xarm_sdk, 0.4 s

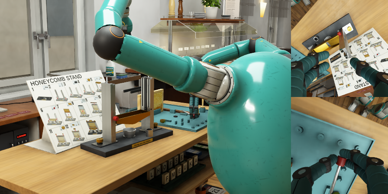R 449 -165 60, -6 8 -99, -61 79 10, 7, tips 0 -12 145, 12 8 145, -12 16 147. L 376 324 365, 26 -10 -96, 44 90 3, 38, tips 0 28 146, 12 -27 147, -12 -27 147. Base. Camera -729 1108 480, 76 -63 -19, -64 -77 0
right.set_servo_cartesian([449.1, -165.0, 59.9, 174.2, -0.2, -142.3])
right.set_gripper_position(46)
right.move_thumb(0.0, -12.1, 144.9)
right.move_index(11.5, 8.0, 144.6)
right.move_middle(-11.5, 15.8, 146.9)
left.set_servo_cartesian([376.1, 323.8, 364.9, 178.3, 15.8, 153.4])
left.set_gripper_position(256)
left.move_thumb(0.0, 28.3, 145.7)
left.move_index(11.5, -26.8, 146.5)
left.move_middle(-11.5, -26.6, 146.7)
base.move(0.0, 0.0, 0.0)

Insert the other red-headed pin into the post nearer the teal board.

right.set_servo_cartesian([385.1, -95.8, 92.0, 157.8, 1.7, -141.6])
right.set_gripper_position(0)
right.move_thumb(0.0, -7.2, 142.9)
right.move_index(11.5, 7.8, 144.6)
right.move_middle(-11.5, 6.8, 143.9)
left.set_servo_cartesian([376.3, 323.9, 364.7, 178.3, 15.8, 153.4])
left.move_thumb(0.0, 28.4, 145.7)
left.move_index(11.5, -26.9, 146.4)
left.move_middle(-11.5, -26.6, 146.9)
